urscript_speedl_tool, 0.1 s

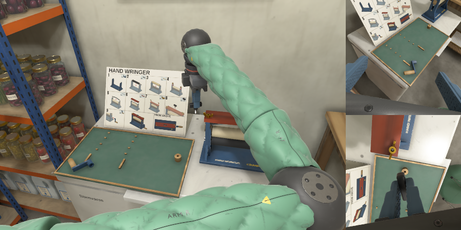R 54 453 707, 0 100 0, 16 0 -99, 11. L -633 353 707, 76 59 26, 29 4 -96, 110. Base. Camera 735, -3 58 82, 100 6 0

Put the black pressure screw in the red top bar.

speedl(in_tool([0.120, 0.032, -0.058, -0.01, 0.04, -0.72]), a=5) # right
rq_move(254) # right
speedl(in_tool([0.000, 0.000, 0.000, 0.00, 0.00, 0.00]), a=5) # left
rq_move(0) # left
set_base([0.000, 0.000, 0.00])
